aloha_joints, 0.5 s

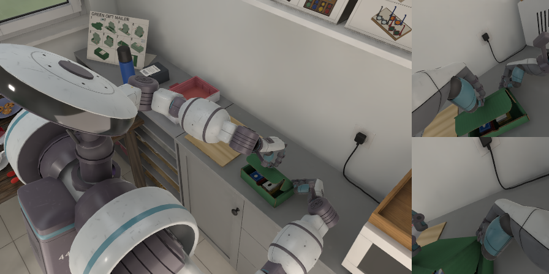R joints 30 12 -8 82 58 -56 28, 759 -74 847, -2 87 -49, 98 -9 -19, 0, tips 30 55 100, 26 60 154, 9 54 93. L joints 77 34 -86 111 23 -77 80, 684 -2 963, 16 -1 -99, -99 5 -16, 17, tips 21 -51 150, 31 -67 153, 6 -110 155. Torso joints 548. Base. Camera -77 -515 1958, 46 56 -69, 77 -64 -1
[1.347, 0.593, -1.498, 1.938, 0.394, -1.342, 1.397, 0.14, 0.021, -0.051, 0.150, 0.031, -0.067, 0.153, 0.006, -0.110, 0.155, 0.528, 0.210, -0.142, 1.427, 1.010, -0.981, 0.481, 0.00, 0.030, 0.055, 0.100, 0.026, 0.060, 0.154, 0.009, 0.054, 0.093, 0.548, 0.000, 0.000, 0.000]

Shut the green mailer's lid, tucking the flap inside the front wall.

[1.324, 0.599, -1.508, 1.958, 0.353, -1.347, 1.416, 0.14, 0.018, -0.052, 0.151, 0.030, -0.066, 0.153, 0.006, -0.111, 0.155, 0.528, 0.209, -0.142, 1.426, 1.010, -0.979, 0.481, 0.00, 0.029, 0.055, 0.100, 0.025, 0.059, 0.154, 0.009, 0.054, 0.093, 0.548, 0.000, 0.000, 0.000]
